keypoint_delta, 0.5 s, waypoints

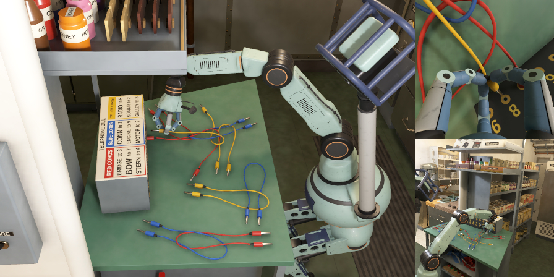R -138 1089 1299, -19 91 -36, -79 -36 -49, 5, tips 0 -5 131, 15 10 131, -8 2 131. Base. Camera 1112, 1 65 76, 100 -2 0

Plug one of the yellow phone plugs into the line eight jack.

R499501500494497497502501503t500510492i483490488m515494487 B500500500
